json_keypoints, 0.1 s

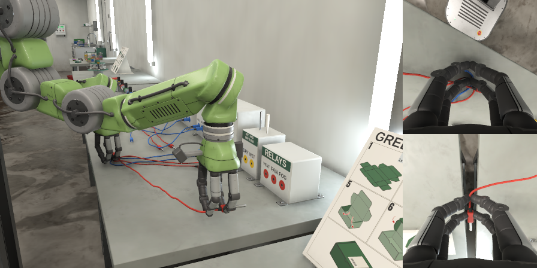R 420 -513 103, -1 0 -100, -1 100 0, 0, tips 18 -6 147, 18 9 148, -18 12 146, -18 -10 146. L 265 86 17, 0 0 -100, -44 90 0, 0, tips 18 4 145, 18 -6 145, -18 -4 145, -18 6 145. Base. Camera 161 -1106 454, 34 90 -29, 93 -36 0
{"right": {"points": [420.3, -514.1, 223.4, 419.7, -523.5, 103.3, 419.6, -503.5, 103.4], "thumb": [18.4, -6.2, 147.4], "index": [18.4, 8.8, 147.8], "middle": [-18.4, 12.4, 146.1], "ring": [-18.4, -10.4, 145.5]}, "left": {"points": [265.5, 86.3, 137.3, 260.9, 95.2, 17.3, 269.7, 77.3, 17.3], "thumb": [18.5, 4.4, 145.4], "index": [18.4, -5.8, 145.5], "middle": [-18.4, -4.4, 145.5], "ring": [-18.4, 5.7, 145.2]}, "base": [0.0, 0.0, 0.000]}

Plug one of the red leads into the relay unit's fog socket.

{"right": {"points": [418.3, -552.1, 224.4, 418.1, -562.4, 104.5, 418.0, -542.4, 104.4], "thumb": [18.5, 16.4, 134.2], "index": [18.4, -24.8, 127.1], "middle": [-18.4, -17.1, 130.2], "ring": [-18.4, 16.6, 131.3]}, "left": {"points": [265.9, 86.4, 136.9, 261.3, 95.4, 16.9, 270.0, 77.4, 16.9], "thumb": [18.5, -14.0, 134.6], "index": [18.4, 21.7, 128.8], "middle": [-18.4, 22.5, 128.5], "ring": [-18.4, -20.9, 128.9]}, "base": [0.0, -0.1, 0.000]}
